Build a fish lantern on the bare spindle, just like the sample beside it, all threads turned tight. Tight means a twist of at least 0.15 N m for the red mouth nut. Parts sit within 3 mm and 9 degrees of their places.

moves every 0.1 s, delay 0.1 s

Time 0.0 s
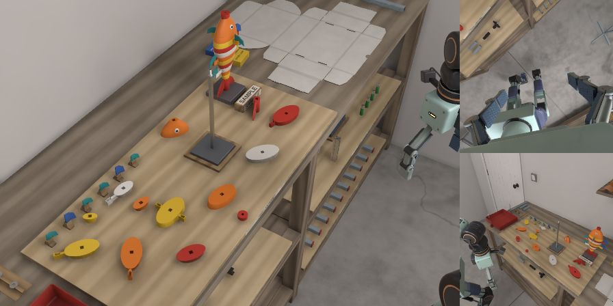C544 R604711462500600501584499555138e609618377

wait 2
Re504500500
hold
Re508501501
hold
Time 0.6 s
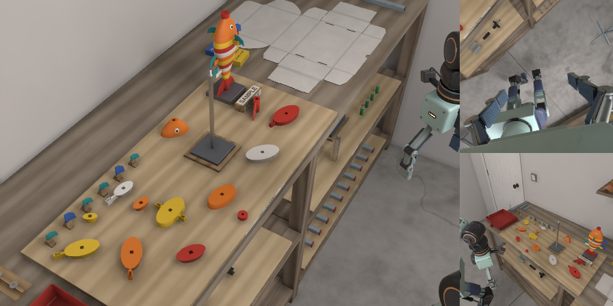C544 R604711462500600501584499555138e611618377

Re509501501
hold
hold
hold
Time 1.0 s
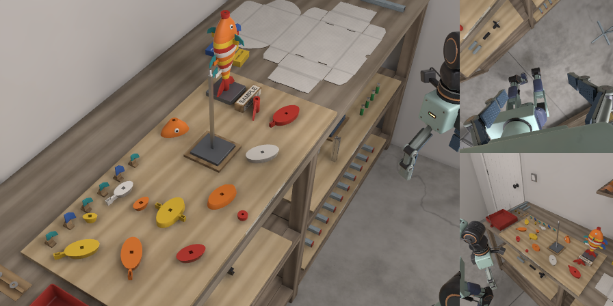C544 R604711462500600501584499555138e613619377

hold
B503499503
B510494511
B521488523
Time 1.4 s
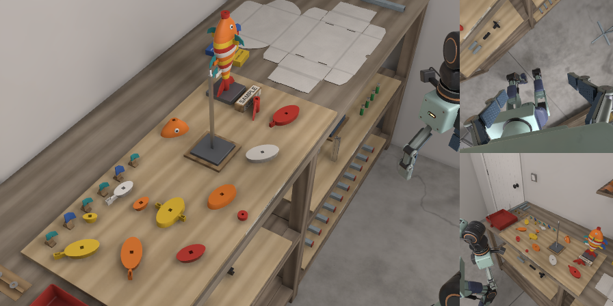C544 R603710464500600501583499556138e613619379

B533483535
B543479546
B550476553
B555473558
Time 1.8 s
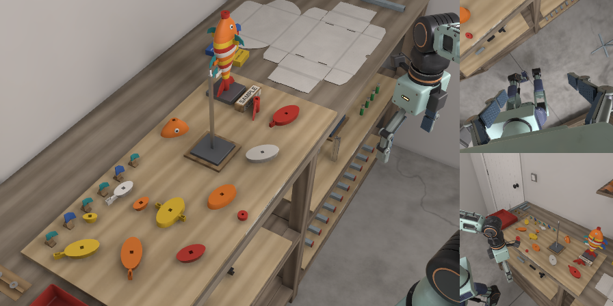C544 R588710481500600501575499566138e610619399

B557472561
B557473561
B554475558
B549477552
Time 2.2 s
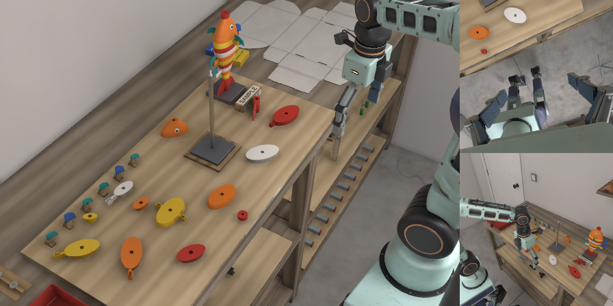C544 R565711503500600501562499579138e601618425

B542479545
B533483536
B522488525
B510495511
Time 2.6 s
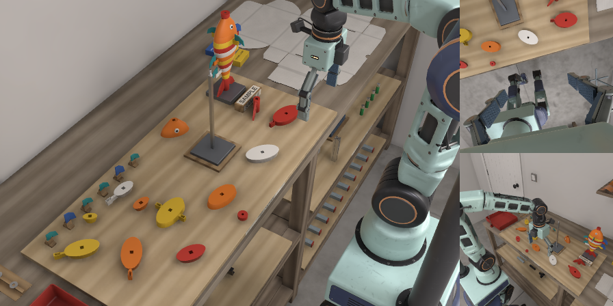C544 R548711514500600500553499585138e592618441

hold
hold
hold
hold
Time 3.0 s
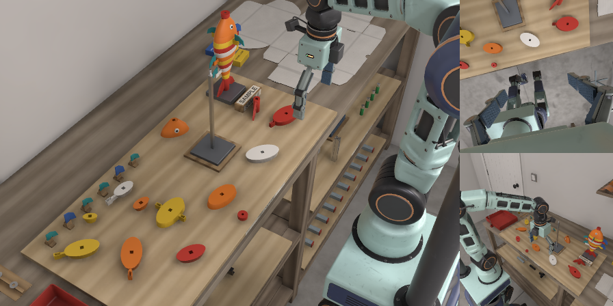C544 R548711514500600501552499585138e592618441

hold
R498503504500502500460
R496506509501505501460
R492511516502509502460
R489514522502513503460
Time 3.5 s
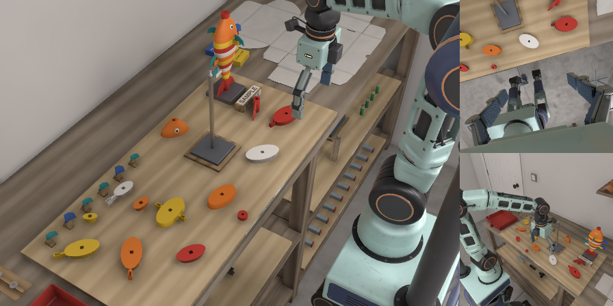C544 R546712517499600502557499582126e589618443

R486518528503516504460
R484521530503518504460
R484521531504518503460
R484521532504518503460
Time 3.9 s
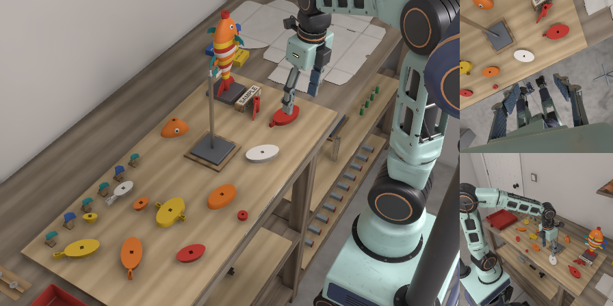C544 R540720528495600506575500566070e575619451

R485521531505519503463
R485520531505518503500
R484520531505518503500
R484521531505518503500
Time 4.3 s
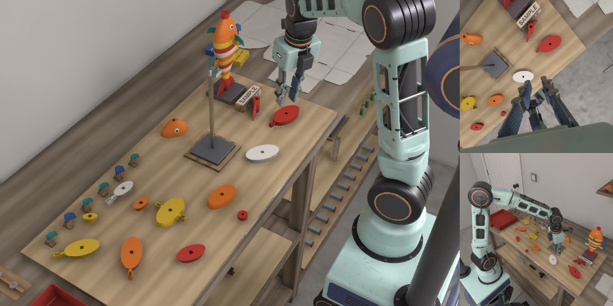C544 R534729542494599513590500544026e562622459

R484521531506519502500
R484521531506519502500
R484521531505518501500
R485521532505518501500
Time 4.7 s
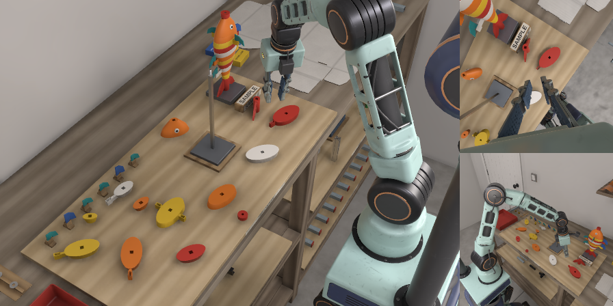C544 R528737554496598521598500521026e552627465

R485521531506518501500
R485520530506518501500
R486519528505516500500
R488516524504514500500
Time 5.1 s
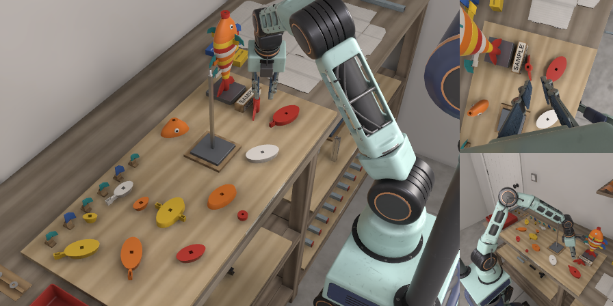C544 R521747569503596529600500490026e535640474

R491512517504510500500
R494507511503506500500
R497503505501503500500
hold
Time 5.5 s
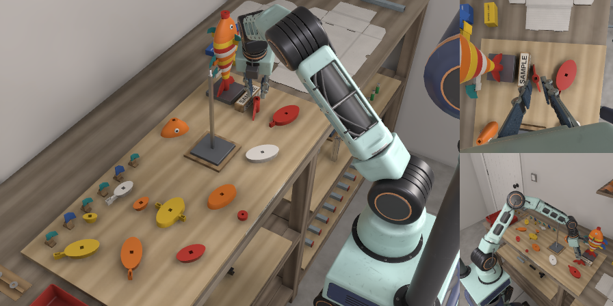C544 R518752576507594532598500478026e529646477

hold
hold
hold
hold
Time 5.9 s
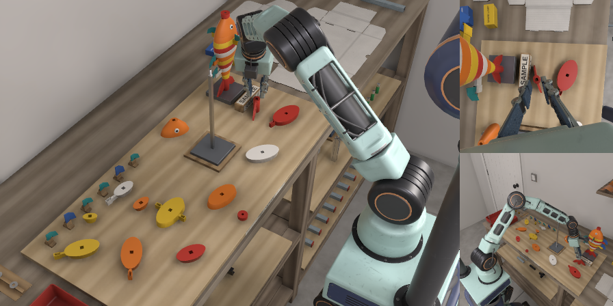C544 R518752576507594532597500477026e529646477

R500504500
R500508501
R501514501
R501518500501500500500
R500519500
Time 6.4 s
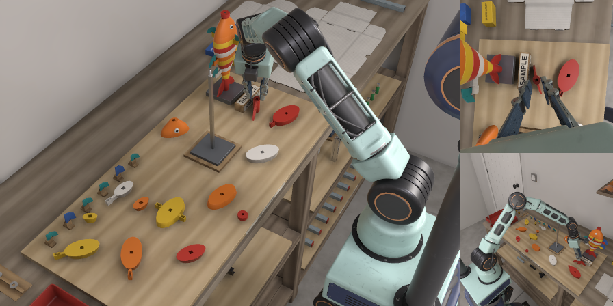C544 R518756577507594532597500477026e528648479

R499516500
R500511500
R501506500
hold
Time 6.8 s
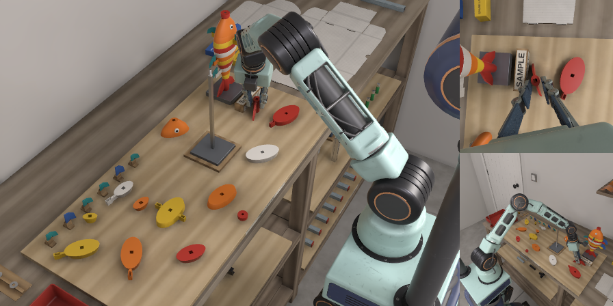C544 R518762577507594533597500477026e526650480

hold
R500500500500501500488
hold
hold
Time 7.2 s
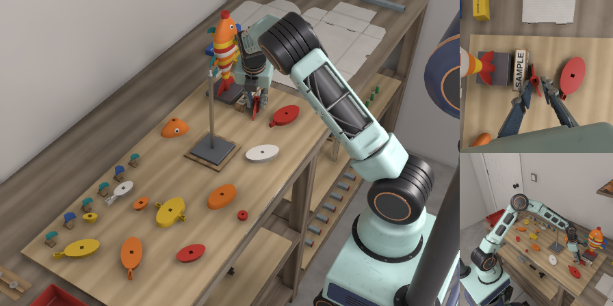C544 R518763577507594533597500476024e526650480

hold
R500499500
R500496500
R500491499
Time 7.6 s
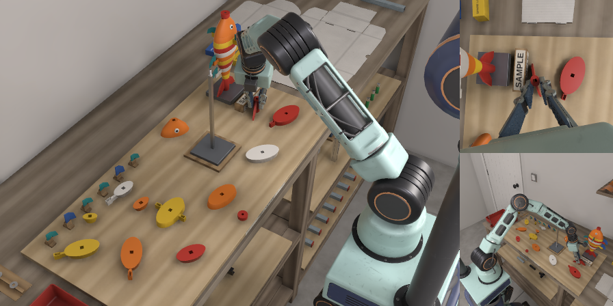C544 R518763577508594533597500476018e526650480

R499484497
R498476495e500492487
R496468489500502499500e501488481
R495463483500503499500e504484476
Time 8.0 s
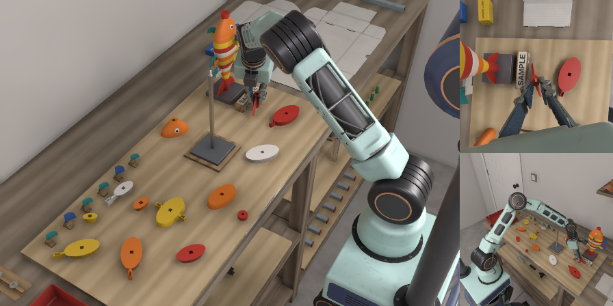C544 R517754575508594533597500476018e527646474

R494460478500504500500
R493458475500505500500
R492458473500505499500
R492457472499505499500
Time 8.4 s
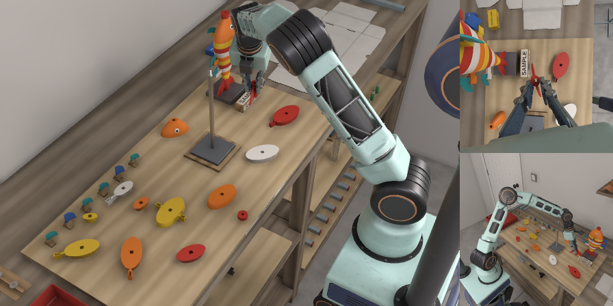C544 R514737565510594533595501470019e531638461

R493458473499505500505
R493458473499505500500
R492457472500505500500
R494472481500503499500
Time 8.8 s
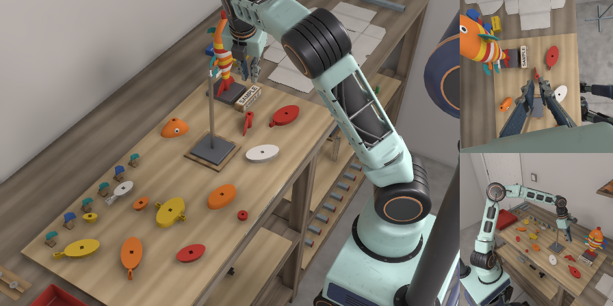C544 R511720554511594532593501464014e536632453

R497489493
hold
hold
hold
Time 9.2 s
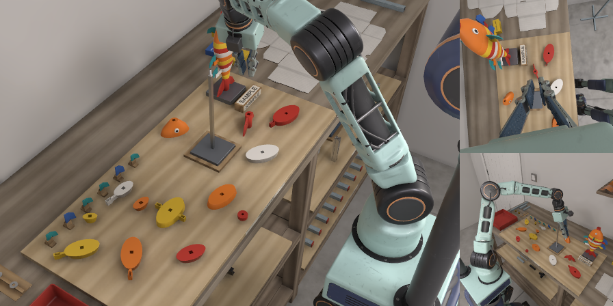C544 R510713549513594531592500461014e538631450

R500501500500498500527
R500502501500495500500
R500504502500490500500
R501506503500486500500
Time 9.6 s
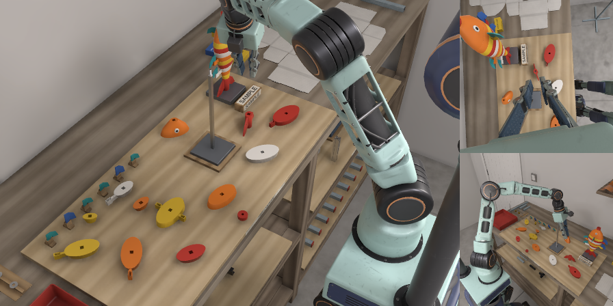C544 R510714550510594532595500469032e540630450

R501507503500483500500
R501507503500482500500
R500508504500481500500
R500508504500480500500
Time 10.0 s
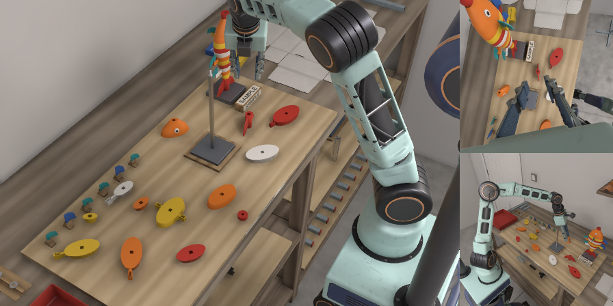C544 R510717551502594534600500495041e546627452

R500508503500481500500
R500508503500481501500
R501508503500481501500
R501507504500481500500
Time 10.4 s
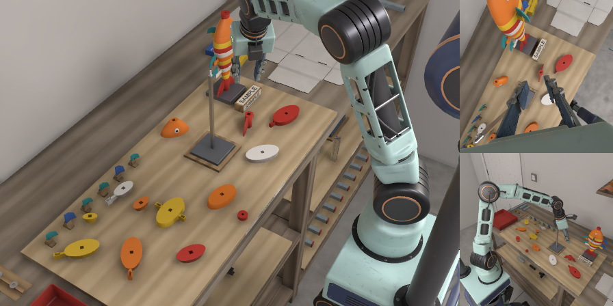C544 R510721553492594533597500524041e551625455

R500508504500481500500
R500508504500481500500
R501508503500481500500
R501508503500481500500
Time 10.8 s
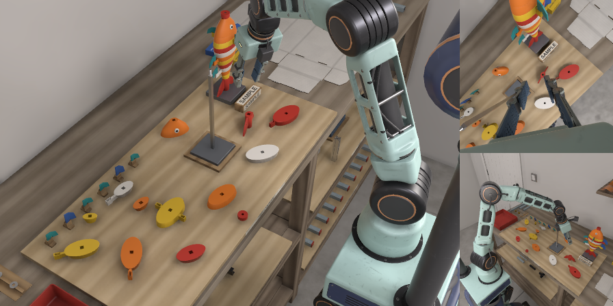C544 R511724555484594529587499550041e554625459

R500508503500480500500
R500508503500481500500
R501508503500481500500
R501508503499481500500
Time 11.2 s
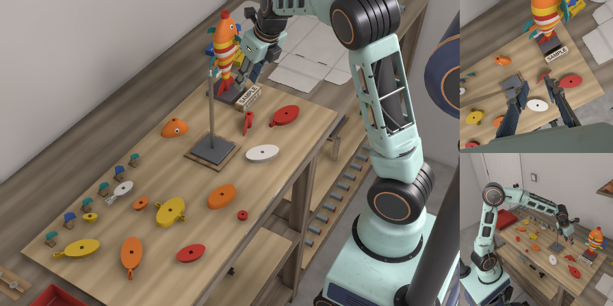C544 R511728556476594523569499573041e556626464

R500508504499481500500
R500508504500481500500
R501508503500481500500
R501508503500481500500
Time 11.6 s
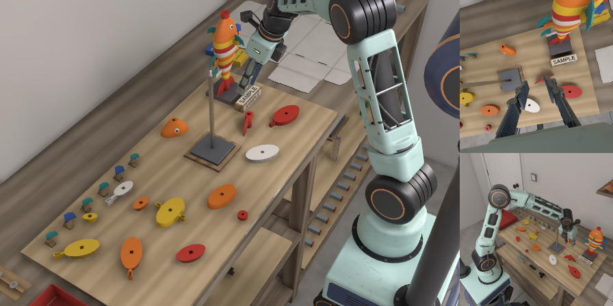C544 R511731557471595515545500589041e556628471

R501508503500481501500
R501508503500481501500
R501507504500481500500
R500508503500481500500
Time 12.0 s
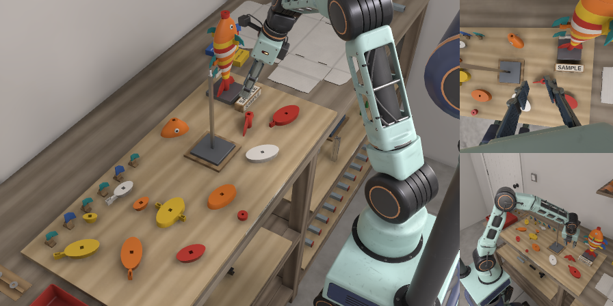C544 R512735559468595507521500598041e556630476

R500509503500481500500
R501508503500481500500
R501508503500481500500e496510515
R501508503500481500500e495511515
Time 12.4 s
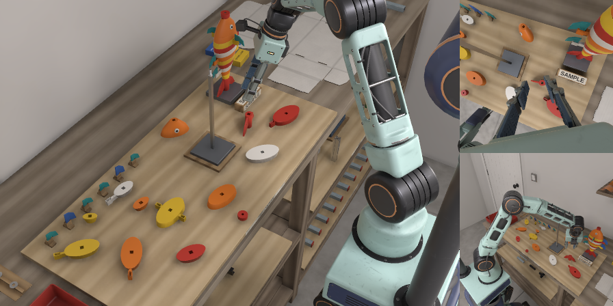C544 R512739560468595496488500599041e555635486

R501508503500481500500
R501509504500481500500
R501508504500482500500
R501508503500481500500
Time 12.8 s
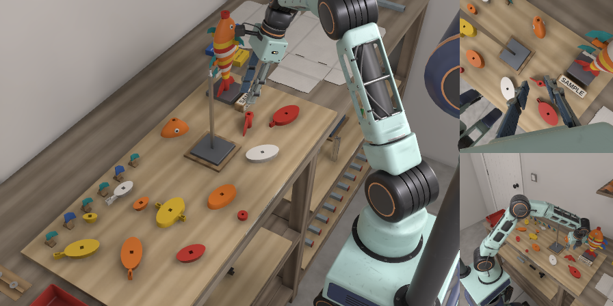C544 R512742562471595487461500592041e554641493

R501508503501481501500
R501509503500481501500
R501508503500481500500
R501508504500481500500
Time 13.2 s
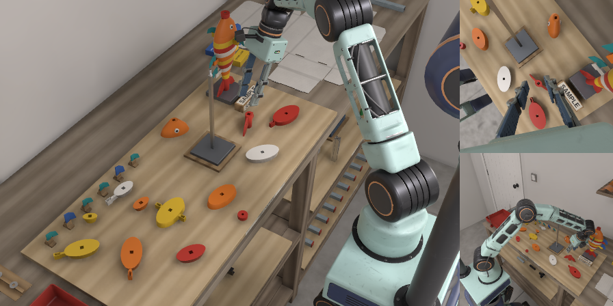C544 R513746563475595479436500577041e553647499

R501508503500482500500
R501509503500481500500
R501509503500481500500
R501508503500482500500
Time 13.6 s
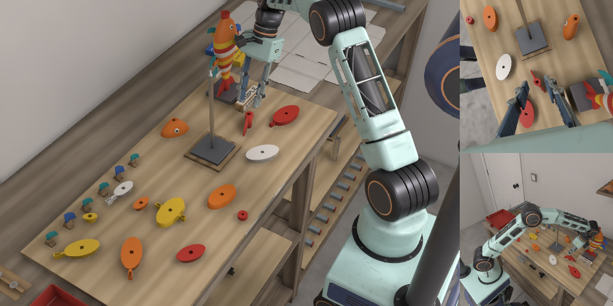C544 R513749564483595473417501555041e552653505

R501507503500483500500
R501506503501485500500
R501505502501489500500
R500503501500493500500
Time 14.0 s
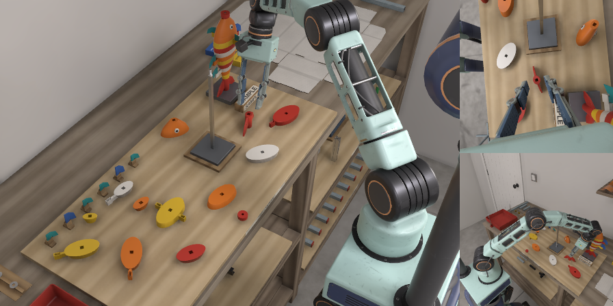C544 R514752565489595470407501536041e551658508

R500501501500496500500
hold
hold
hold
R500504500
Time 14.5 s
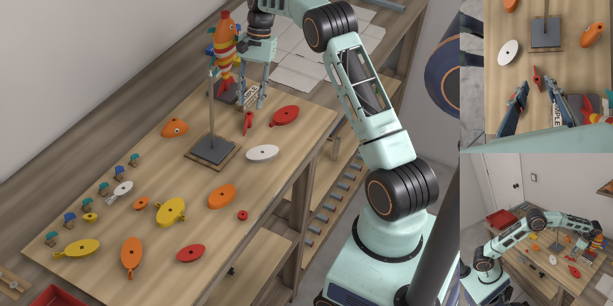C544 R514752566490595470405501532041e551659509

R500509500
R500516499
R500521499
R500521500e495508503
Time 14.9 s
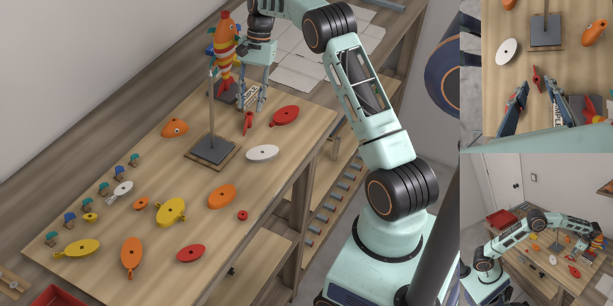C544 R514757565490595470405501532041e550661510

R500518500
R500512500
R500506500
hold
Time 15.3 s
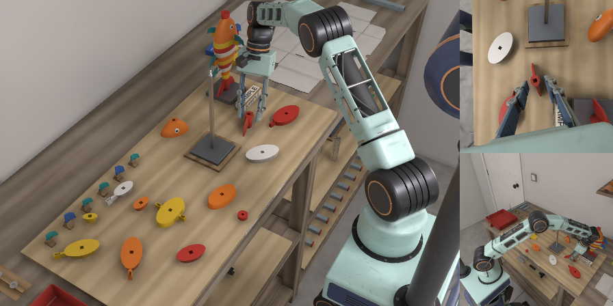C544 R514764565490595470405501532041e549663511

hold
R500500500500500500473
hold
hold
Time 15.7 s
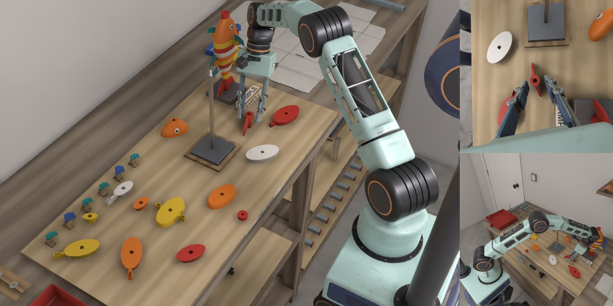C544 R514764565490595470405501532034e549663511

hold
hold
hold
R500499500
R500496500
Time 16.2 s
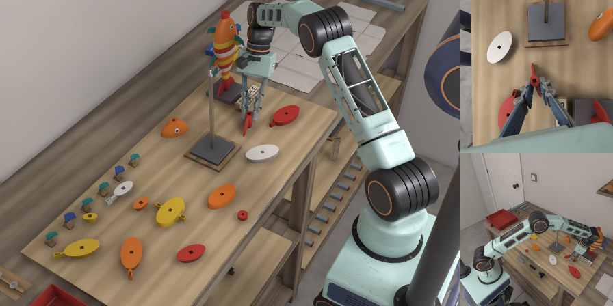C544 R514764565490595470405501532018e549663511

R500491500
R499482498
R497473496500501500500
R494463491500502500500
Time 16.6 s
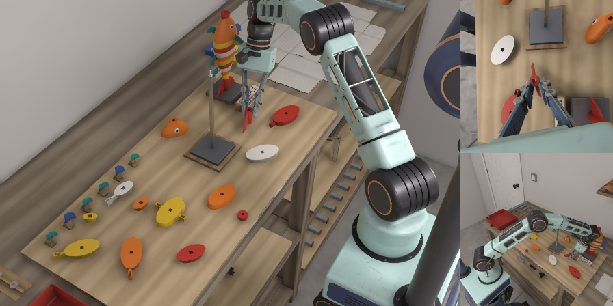C544 R513757565490595470406500533018e549659509

R493458486499503500500
R491454483499504500500
R489452481500504500500
R488450479500504500500
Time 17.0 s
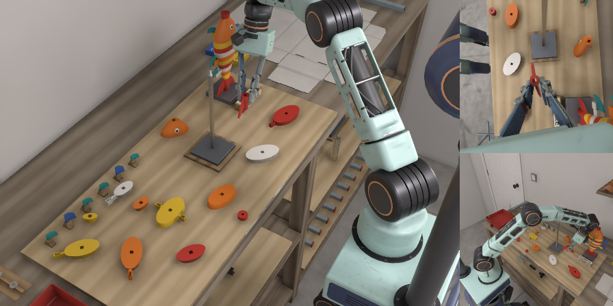C544 R509738558488595471408500538018e551648500

R489451479499504500500
R489451480499504500500e501482479
R488452481499504500500
R488451480499504500500
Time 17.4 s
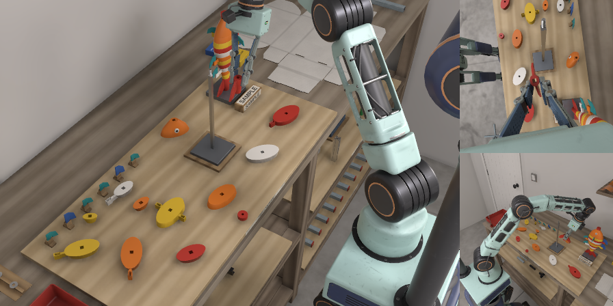C544 R504716549486595472410500544018e552640490

R489452480499505500500
R486454480500505500500
R483459482500504500500
R480471486499503500500
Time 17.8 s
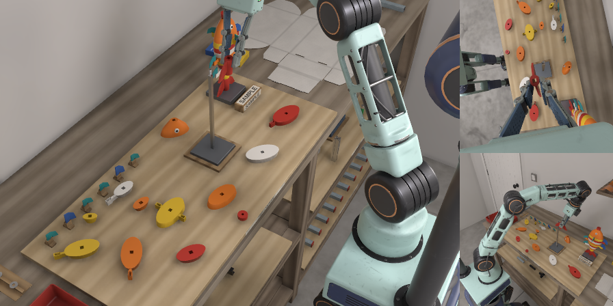C544 R499698542484595473413500550018e553635485

R478482490499503500500
R479492494499503500500
R484499497
R492502500
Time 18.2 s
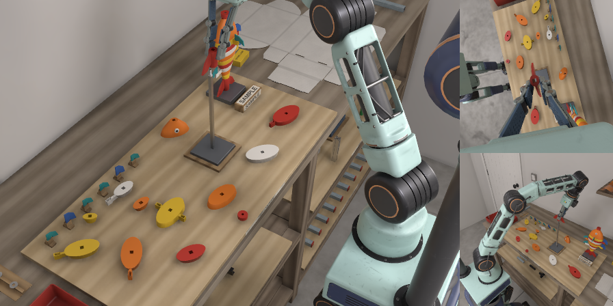C544 R489692538483595473416501554018e549637484

hold
hold
hold
R500502500
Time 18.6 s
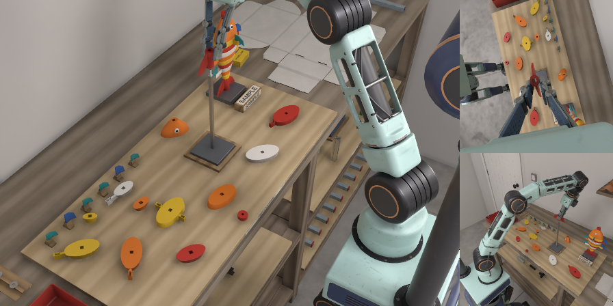C544 R489692538483595473416500554018e549637484

R500503500
R500506500
R501508501501500499500
R501511501
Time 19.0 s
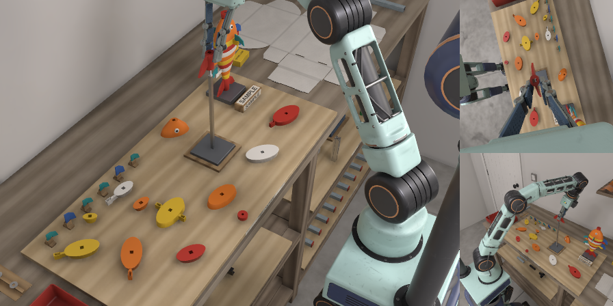C544 R489694538483595473416500554018e549637484

R500512500
R500516500
R500520500
R500527500
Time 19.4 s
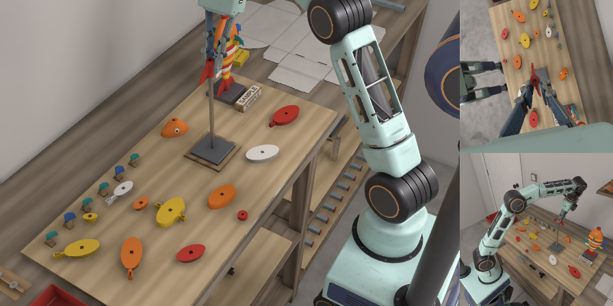C544 R489701538484595473415501553018e549637484

R500534500
R500539500
R500542500
R500544500e493506503
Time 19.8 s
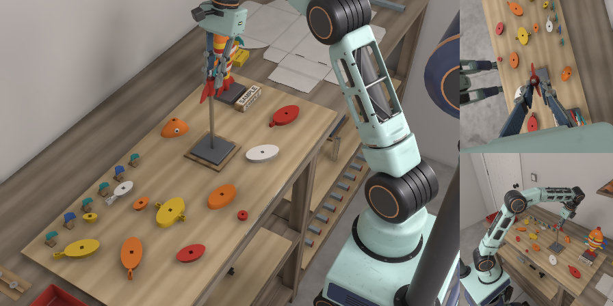C544 R489718538484595473415501553018e548638485

R500543500e492507504
R500544500e492508506
R500542501
R500543500
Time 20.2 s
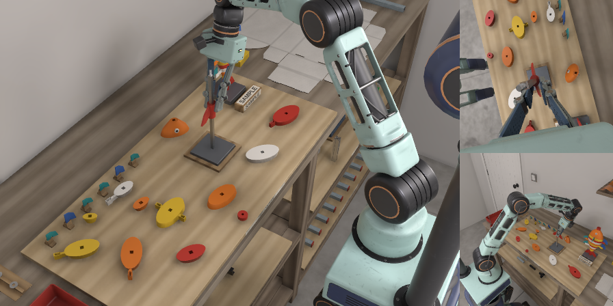C544 R489734538484595473415501553018e546640486

R500542500
R500541500
R500538501
R500528501
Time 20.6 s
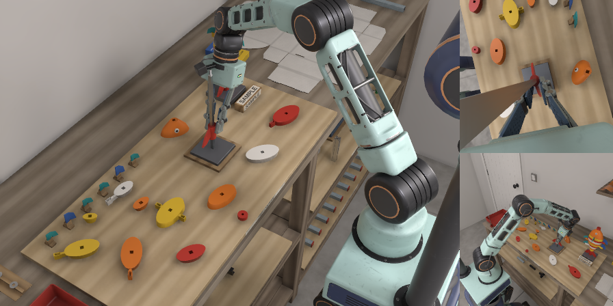C544 R489754538484595473415501553018e542646492

R500521500
R500512500
R500506500500500500517
hold
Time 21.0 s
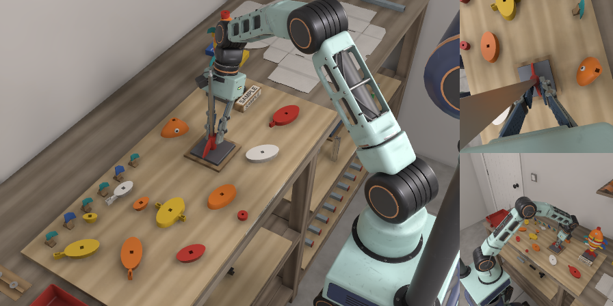C544 R489760538484595473415501553018e541648493

R500500500
hold
hold
hold
R502497504
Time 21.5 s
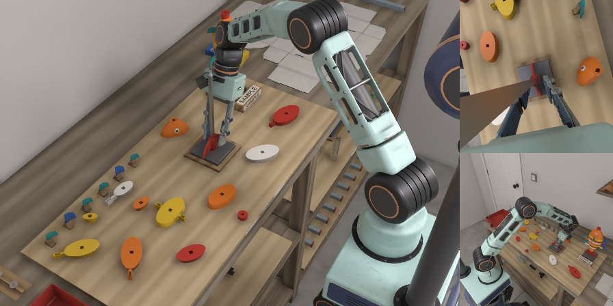C544 R489761538484595473415501553035e541649494

R504494508
R509490513
R512486513500501500500
R515484506500503500500
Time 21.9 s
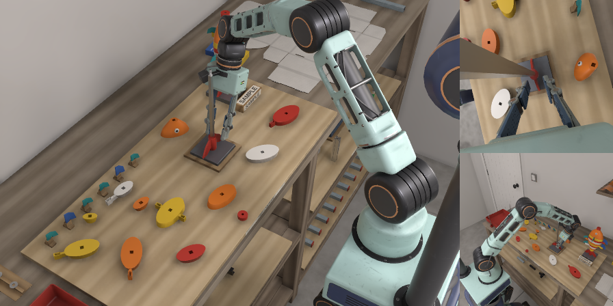C544 R492756543484595474416501554035e543648495

R516484493500505500496
R516486475500507500500
R515488461500509500500e514469467
R506491455500510500500
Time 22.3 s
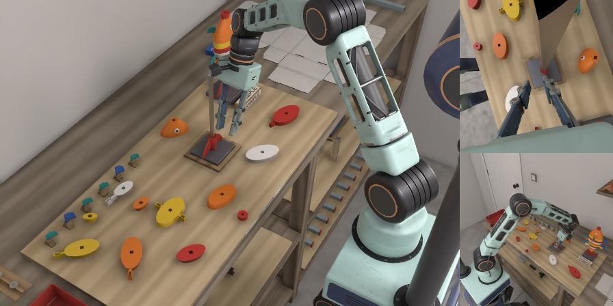C544 R499750533480595476422500562031e549638485

R495493456500510500500
R482496457499510500500
R472498460499510500500
R464499461499511499500
